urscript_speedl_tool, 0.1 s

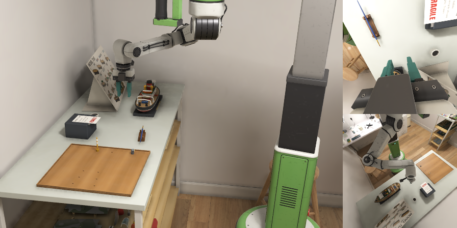R -214 679 1858, 0 100 1, -99 0 13, 39. Base. Camera 1692, 1 39 92, 100 -2 0

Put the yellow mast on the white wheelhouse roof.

speedl(in_tool([0.233, 0.046, 0.008, 0.00, 0.00, 0.00]), a=5)
rq_move(158)
set_base([0.000, 0.000, 0.00])
